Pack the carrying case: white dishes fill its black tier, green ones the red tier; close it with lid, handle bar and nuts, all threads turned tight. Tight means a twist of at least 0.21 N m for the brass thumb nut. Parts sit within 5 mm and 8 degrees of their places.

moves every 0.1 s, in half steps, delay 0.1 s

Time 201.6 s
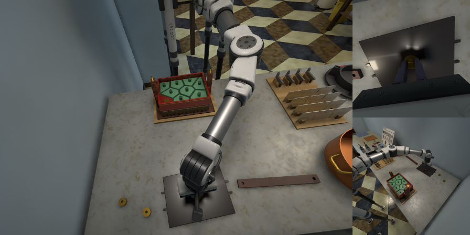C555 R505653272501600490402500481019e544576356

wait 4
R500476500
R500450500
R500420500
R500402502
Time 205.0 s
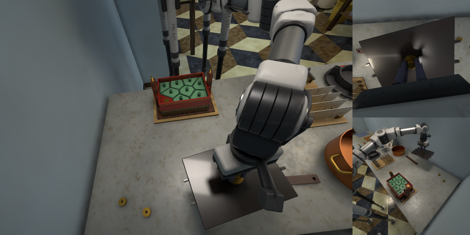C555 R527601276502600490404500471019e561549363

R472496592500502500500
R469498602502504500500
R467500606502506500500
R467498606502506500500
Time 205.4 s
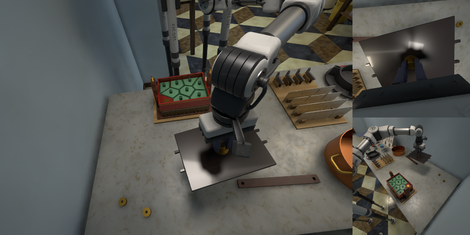C555 R521601295502599490404499473019e575545370

R467498606502506500500
R467498606502508500500
R467500606502508500500
R467500606502508500500
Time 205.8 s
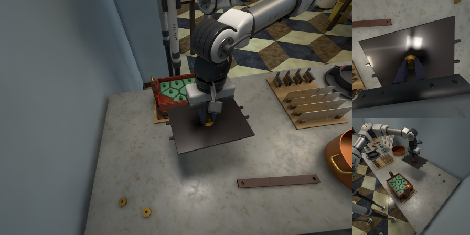C555 R514601317502599490402500478019e583540377

R469498604502508500500
R467498606502508500500e519510512
R467500606500508500500e518526503
R469500604500506500500e510514503
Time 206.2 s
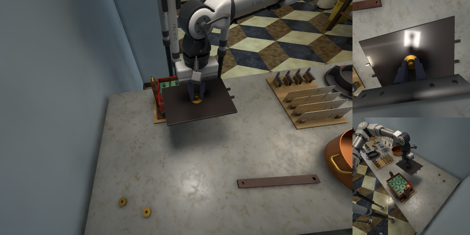C555 R507601339501600490401500484019e588538382

R469500604502506500500
R467500604502506500500
R467502602
R472504590502504500500
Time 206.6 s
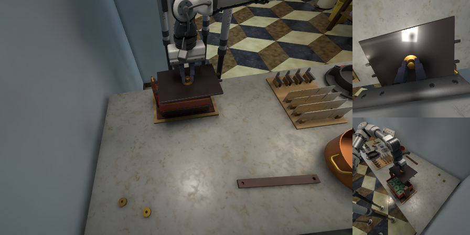C555 R500601361501599490401500488019e589539383

R478506576
R481510559e483498487
R486514543500500500500e488516481
R492510521e493520485
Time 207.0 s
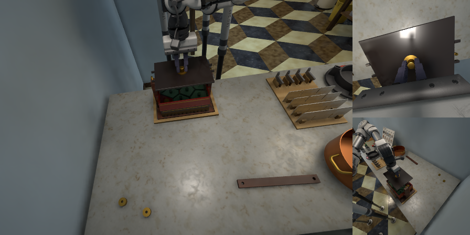C555 R495603376501600490401500489019e585536381

R497502508
hold
R500498500
hold
hold
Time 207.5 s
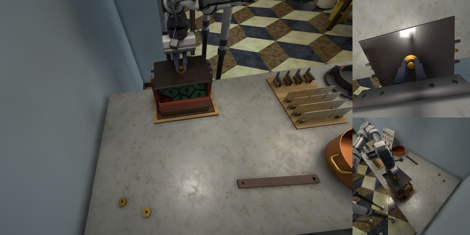C555 R495604377501600490401500489019e584539379

hold
R498502500
R496508498
R496516498
R500522500
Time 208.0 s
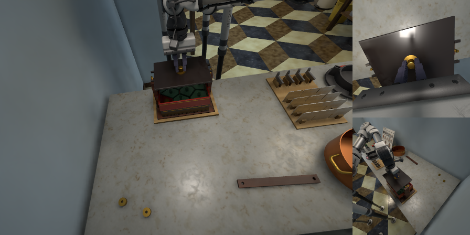C555 R494605377501600490401500489019e584539379

R500524502
R500524502
R500522500
R500518500
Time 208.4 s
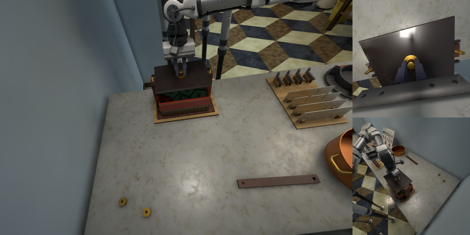C555 R494610377501600490401500489019e583541377

R500510500
hold
hold
hold
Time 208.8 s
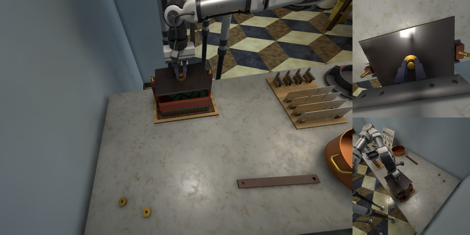C555 R494613377501600490401500489019e583542377

hold
R500518500
R500538500
R498544500
R500536500
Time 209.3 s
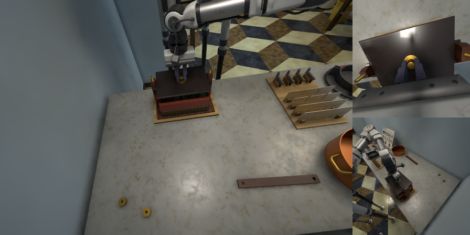C555 R494618377501600490401500489019e583543376

R500526500
R500520500
R500516500
R500512500
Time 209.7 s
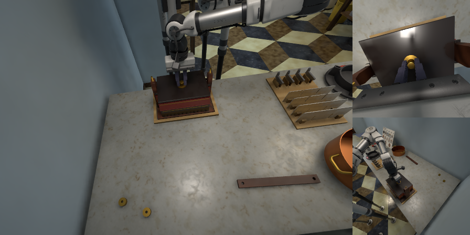C555 R494624377501600490401500489019e582546374

hold
hold
R500506502500500500513
hold
hold
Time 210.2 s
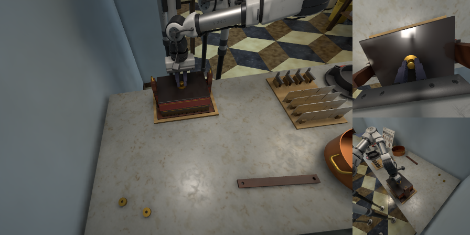C555 R494625377501599490401500489019e581547374

hold
hold
hold
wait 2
R500476498
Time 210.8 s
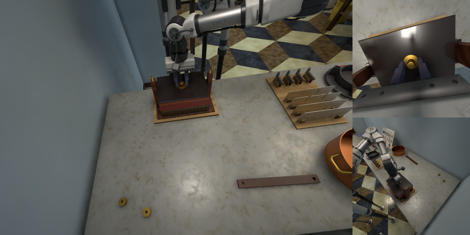C555 R494625377501599490401500489032e581547374

R505450492500502502500
R523442466502508500500e540488531
R546454434502514500500
R562472407502526500500
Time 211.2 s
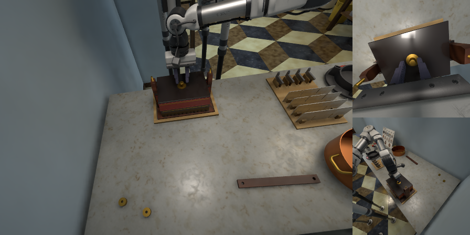C555 R495619376500599490400499491032e585544377

R569486395502538500504
R571494394502546498500
R571498394502552498508
R571500392502556498500
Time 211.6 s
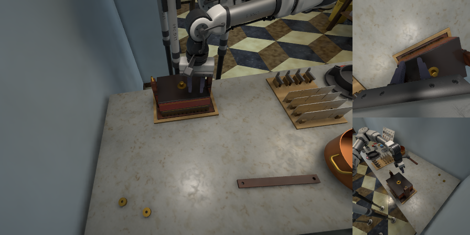C555 R510613353498600493401499517032e597548387

R571500392500558498512
R571500392500562498500
R571500392502564496505
R571502392502564496500
